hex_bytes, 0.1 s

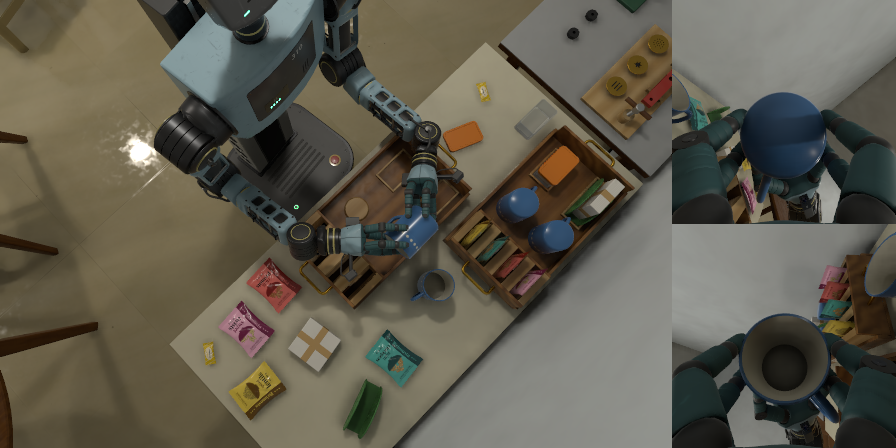R 134 1016 118, 100 -6 1, 6 100 -6, 68, tips 19 -41 131, 19 43 131, -19 42 131, -19 -41 131. L 177 1018 161, -14 -27 -95, -30 -91 30, 66, tips 19 41 131, 19 -41 131, -19 -43 131, -19 40 131. Base. Camera 2021, -1 99 15, 100 1 0

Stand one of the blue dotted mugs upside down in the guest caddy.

8008008008008008008208007BE80180084D80080084D8008007B28008008008008008008008BF800800800800800800800800800800800800800800800
